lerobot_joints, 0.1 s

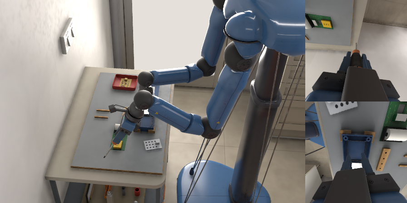R joints -24 3 97 0 -101 -75, 424 -62 70, 0 0 -100, 99 15 0, 32. L joints 6 6 123 0 -100 167, 529 262 248, 48 5 -88, 10 99 11, 33. Torso joints 766. Base. Camera 376 1392 1468, 1 -74 -67, -100 -1 0
{"right_j1.pos": -24.2, "right_j2.pos": 3.4, "right_j3.pos": 97.5, "right_j4.pos": -0.2, "right_j5.pos": -100.9, "right_j6.pos": -74.8, "right_grip.pos": 34, "left_j1.pos": 5.8, "left_j2.pos": 5.9, "left_j3.pos": 123.1, "left_j4.pos": 0.0, "left_j5.pos": -100.2, "left_j6.pos": 166.6, "left_grip.pos": 35, "t1.pos": 765.8, "forward.pos": 0.0, "left.pos": 0.0, "turn_left.pos": 0.0}

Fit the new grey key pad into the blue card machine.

{"right_j1.pos": -28.2, "right_j2.pos": 3.6, "right_j3.pos": 97.2, "right_j4.pos": 0.0, "right_j5.pos": -100.8, "right_j6.pos": -86.6, "right_grip.pos": 34, "left_j1.pos": 5.8, "left_j2.pos": 5.8, "left_j3.pos": 123.2, "left_j4.pos": 0.0, "left_j5.pos": -100.2, "left_j6.pos": 166.6, "left_grip.pos": 0, "t1.pos": 765.8, "forward.pos": 0.2, "left.pos": -0.1, "turn_left.pos": 0.0}
